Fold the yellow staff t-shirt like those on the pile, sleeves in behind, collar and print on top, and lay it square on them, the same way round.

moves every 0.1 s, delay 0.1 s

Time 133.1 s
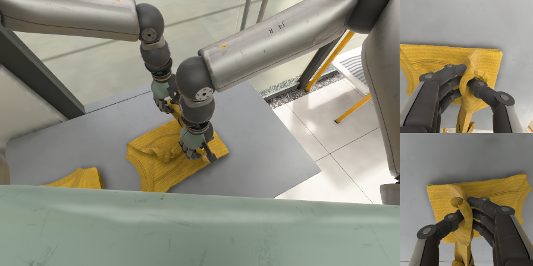C562 R499637310500600500414500449006t500489643i523510645m500513646r477510645e563532322 L473636353503600502586497551004t500509642i523492645m500487647r477492645e411534323 E503562

R493504495 L492504494
R492505494500499500500 L491504494501499499500
R491506493 L490506493501499498500
R490507492 L488507492501500498500
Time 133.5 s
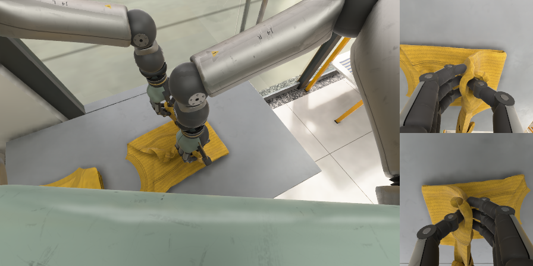C562 R496639308500600500414500448006t500489643i523510645m500513646r477510645e560534323 L470639351505600503585494552004t500509642i523492645m500487647r477492645e407535321 E503562

R488508492501500499500 L487508492501500498500
R487510492501499499500 L486509491501499497500
R487511491 L485510490501499497500
R487512490500499499500 L485511490501499497500
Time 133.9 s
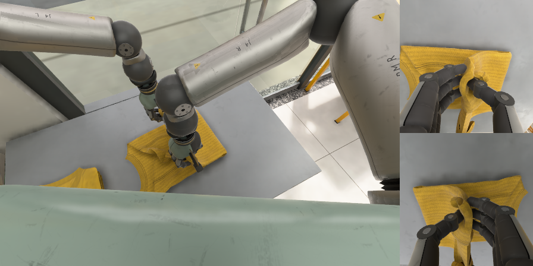C562 R490644304501600501415502447006t500489643i523510645m500513646r477510645e551538323 L463643347509599504585490552004t500509642i523492645m500487647r477492645e397539316 E503562

R486513490 L485512491502499497500
R486514490501499499500 L485514491502499496500
R486515491 L486515490502499496500
R487516491501500499500 L485515491502499496500
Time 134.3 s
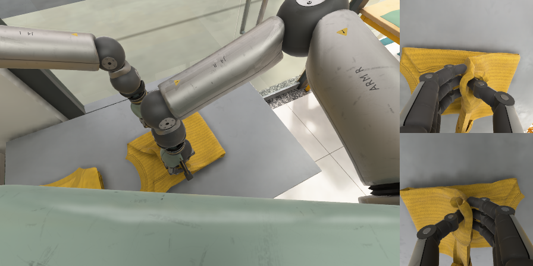C562 R484650301503600501416503446006t500489643i523510645m500513646r477510645e543542322 L457649344514599507583484553004t500509642i523492645m500487647r477492645e389543312 E503562

R488516491501500499500 L487514491502500496500
R489515493501499499500 L488514492502500496500
R490515493501499499500 L489514493502500497500
R492514494501500499500 L491513494502500497500
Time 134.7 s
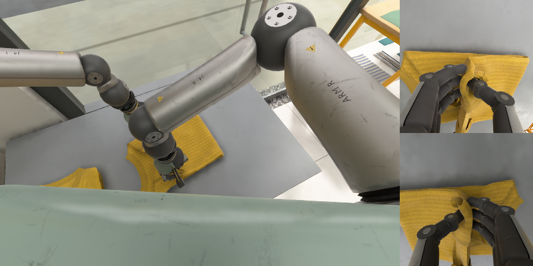C562 R478658298505600503416506446006t500489643i523510645m500513646r477510645e533549320 L451656341521597510582477553004t500509642i523492645m500487647r477492645e380549304 E503562

R493512494 L492512494502500497500
R494511495501500499500e492520496 L493511495502499497500
R495510496 L494510495502499497500
R496509496 L495509495501500498500
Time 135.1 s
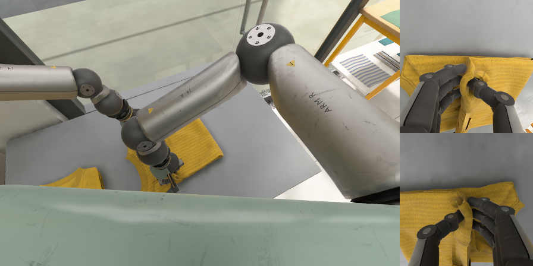C562 R475663296507600504416508446006t500489643i523510645m500513646r477510645e529556318 L448662339525596513580472553004t500509642i523492645m500487647r477492645e376552298 E503562

R497507497 L496507496501501498500
R497506497500500499500 L497505497
R498504498 L498503498501500499500
R500502498 L499502499
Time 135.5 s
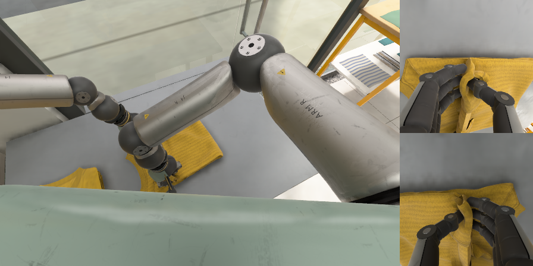C562 R473666295508600504416508446006t500489643i523510645m500513646r477510645e527558317 L446664338527595514580470552004t500509642i523492645m500487647r477492645e374553296 E503562

hold
hold
hold
hold
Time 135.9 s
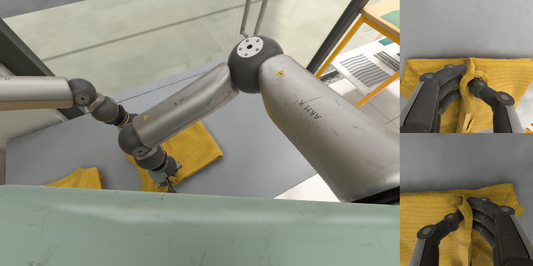C562 R473667295508600504416508446006t500489643i523510645m500513646r477510645e526558317 L446665338528595514580469552004t500509642i523492645m500487647r477492645e374554296 E503562

R500500499 L501500499
R500501499 L501501499
R500502498 L500503499
R501503498 L500503498i500503499
R501503498 L501503498
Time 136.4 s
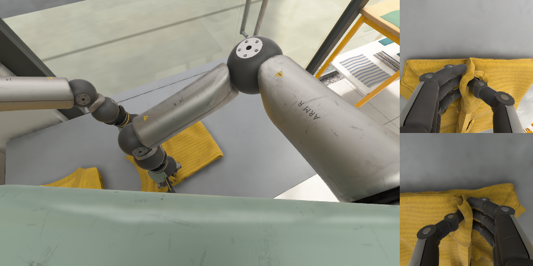C562 R473667295508600504416509446006t500489643i523510645m500513646r477510645e526559317 L446666338528595514580469552004t500509642i523492645m500487647r477492645e374554296 E503562

R501502499 L501502499
hold
hold
hold
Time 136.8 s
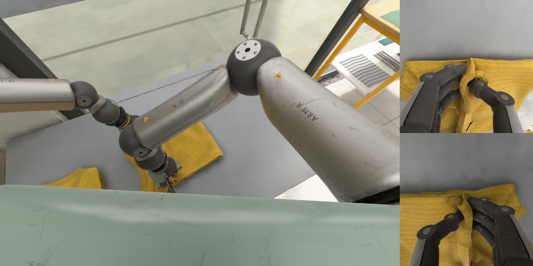C562 R473669295508600504416509446006t500489643i523510645m500513646r477510645e526559316 L446667338528595514580469552004t500509643i523492645m500487647r477492645e374555296 E503562

R500499499500500501500 L500499499499500502500
L500498499499500503500t500496499i500501500m500505498r500501500
R500499499499500502500t500505499i500499500m500496499r500498500 L501498500499500503500t500502501i500497501m500501499r500496501
Rt500498501i500503501m500499500r500502501 L501498499498500504500t500506502i500494501m500499500r500494502
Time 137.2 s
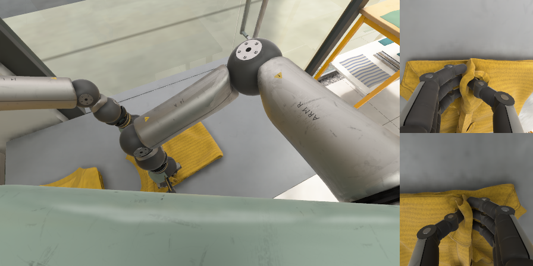C562 R473668295507600503416508446006t500489643i523510645m500513646r477510645e526559317 L446667338525596513581472552005t500509643i523492645m500487647r477492645e375555297 E503562

R501498498499500502500t500493502i500506501m500504500r500506501 L501498499498500504500t500510502i500491501m500495500r500491502
R501498499499500502500t500494502i500504501m500502500r500504501e507506502 L500499499498500503500t500507502i500496501m500498500r500496501
R500499500500500502500t500491501i500506500m500505500r500506500e508507502 L500499499498500503500t500507501i500496500m500496500r500496500
R500499499500500502500t500495501i500502500m500502500r500502500 L501498499498500504500t500502500m500499500r500499500
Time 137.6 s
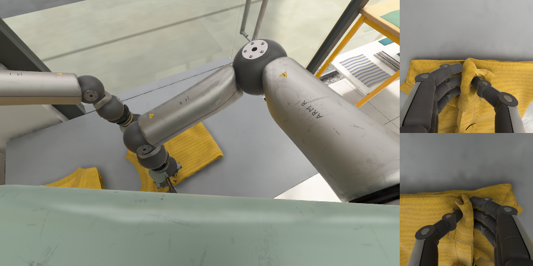C562 R473668295504600502416504446016t500483645i523516646m500516646r477516647e530561318 L445667338520598509582478553016t500518645i523484647m500484647r477484647e378554301 E503562

R501499499499500502500t500495500i500504500m500504500r500505500 L501498499499500504500t500504500i500495500m500496500r500495500
R501499499499500502500t500498500i500502500m500501500r500502500 L501499499499500504500t500501500i500498500m500499500r500498500
R500499498499500502500t500496500i500505500m500504500r500505500 L501499498498500503500t500504500i500496500m500496500r500495500
R499498498499500502500t500499500i500502500m500502500r500502500 L500498498498500503500t500501500i500499500m500499500r500499500
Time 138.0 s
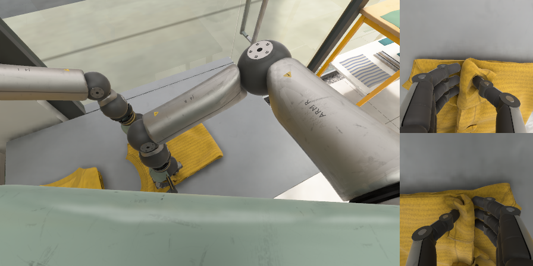C562 R472668295501600501416501446022t500479645i523519646m500519646r477519647e531561318 L445667338515599507583484553021t500520645i523481646m500481647r477481647e380553304 E503562

R497498497499500503500t500496500i500505500m500505500r500504500 L497498497498500504500t500504500i500496500m500495500r500496500
R494499495498500504500t500498500i500502500m500502500r500501500 L494499495498500505500t500501500i500499500m500499500r500499500
R493499494498500504500t500495500i500504500m500504500r500504500 L493499494498500506500t500505500i500496500m500496500r500496500
R493498494498500504500t500498500i500501500m500501500r500502500 L493499494497500506500t500501500i500499500m500499500r500499500
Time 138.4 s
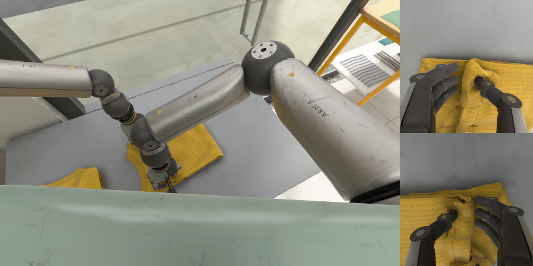C562 R470668293496600498416496446029t500476645i523523646m500523647r477522647e533562319 L443667336508600504584491554027t500523645i523478646m500478647r477478647e382553306 E503562

R492498494498500504500t500496500i500504500m500504500r500504500 L493499494497500506500t500504500i500496500m500496500r500496500
R492499495498500504500t500499500i500501500m500501500r500502500 L492499494497500506500t500501500i500499500m500499500r500499500
R493499495498500504500t500497500i500503500m500503500r500503500 L492499494498500505500t500504500i500496500m500496500r500496500
R493499494498500505500t500498500i500501500m500501500r500501500 L493499494498500505500t500501500i500499500m500499500r500499500
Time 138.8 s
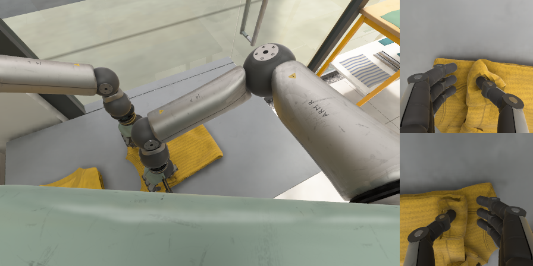C562 R466667291491599495417490446035t500473645i523526647m500526647r477526647e534564319 L439667334500600500584500554033t500526645i523475647m500475647r477475647e385552308 E503562

R492498493498500505500t500498500i500502500m500502500r500502500 L493499493497500506500t500503500i500497500m500497500r500497500
R493498494498500504500 L493498494497500506500
R492498494498500504500t500499500 L493497494498500505500
R492497494498500505500 L492497493498500504500e498502499
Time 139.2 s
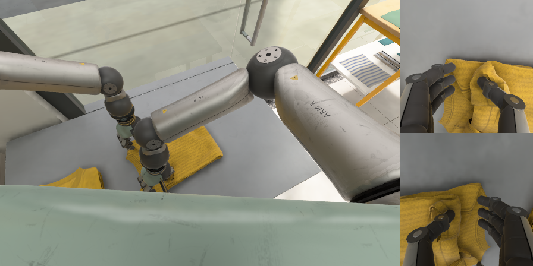C562 R462667289484598492417482446039t500471645i523527647m500527647r477528647e536565319 L435666332492600496584509554039t500529645i523473647m500473647r477473647e387551310 E503562

R492496494498500505500 L491497493498500503500e497506497
R492496494498500505500 L491497493498500503500e497506497
R491496493498500505500 L492496493499500504500e500501500
R492496494498500505500t500499500i500501500m500501500r500501500 L493496493499500504500t500501500i500499500m500499500r500499500
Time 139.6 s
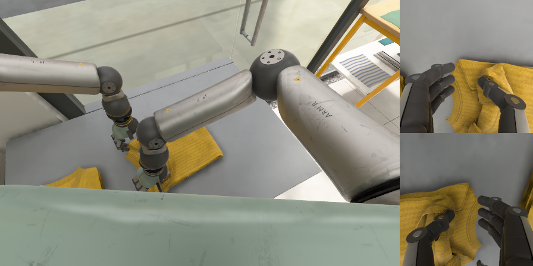C562 R458665286476596488419474447039t500471645i523528647m500528647r477528647e539567319 L430665329486599493583515553039t500529645i523472647m500472647r477472647e386552309 E503562

R495492496498500504500 L496492496499500502500
R498489497i500501500m500501500 L498489497
R500487498500500501500t500499500i500501500m500501500r500501500 L499487497t500502500i500499500m500499500r500499500
R499487498500500501500t500499500i500501500m500501500 L499487497t500501500
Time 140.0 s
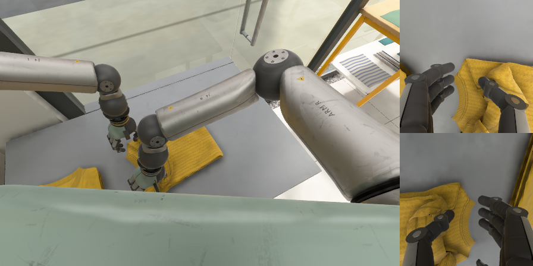C562 R456662285473595486420470448041t500470645i523528647m500529647r477529647e540567320 L429662327485598492583517553041t500530645i523471647m500471647r477471647e385551309 E503562

R499487498499500502500t500498500i500502500m500502500r500502500e503493502 L499487497t500502500i500498500m500498500r500498500
R500488498e503493502 L500488499
R500492499e501496501 L501492499
Re499499500
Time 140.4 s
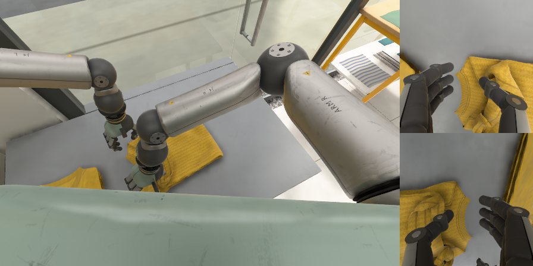C562 R455657285471595486421468448044t500468645i523530647m500530647r477530647e541564321 L428657327485599492583517553044t500532645i523470647m500470647r477470647e384548307 E503562

hold
hold
hold
R504499500 L503499501
R507498502 L507498503
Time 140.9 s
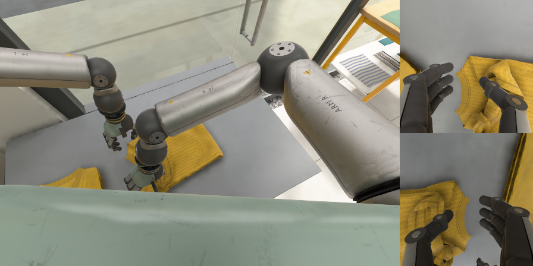C562 R455657285471595485421468448045t500468645i523530647m500530647r477531647e541564321 L428657327484598492583517553045t500532645i523470647m500470647r477470647e384548307 E503562

R511497506 L512497505
R516497508501501499500 L517496507
R521496511501501498500 L521496510
R524495513501500498500 L525495513500500499500
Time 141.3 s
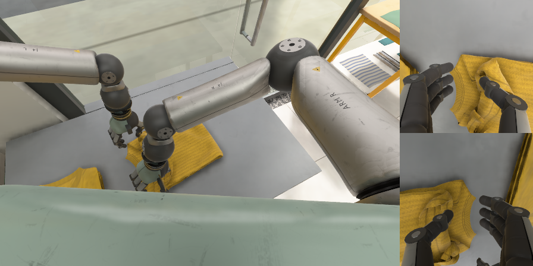C562 R460656288472595486420469449045t500468645i523530647m500530647r477531647e545563322 L434656330484598492583517553045t500532645i523470647m500470647r477470647e387548310 E503562

R527495515501500497500 L529494515
R530495516501500497500e524486504 L531495516501501499500
R532496518501501497500 L533496517e531495518
R534497519502501497500 L535496519e537488520
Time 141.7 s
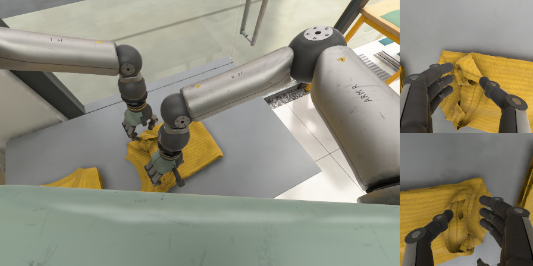C562 R473654295476596488419473448045t500468645i523530647m500530647r477531647e555558323 L446654337486599493584516553045t500532645i523470647m500470647r477470647e397548317 E503562

R535498520502500497500 L537497520501501499500e537492517
R536499521501500497500 L538499521
R537500521501501497500 L538500520
R537501521502501497500 L538501521500501499500
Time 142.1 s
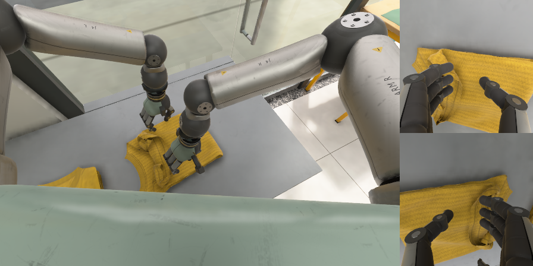C562 R488652305480597490417477449045t500468645i523530647m500530647r477531647e567553324 L462652347486599493584515552045t500532645i523470647m500470647r477469647e413544325 E503562

R536505520502500497500e524493496 L537505519501501499500
R534506520501500497500e522492496 L536505519
R533506519501501497500 L534505518501500499500
R531507517501501497500 L531506517
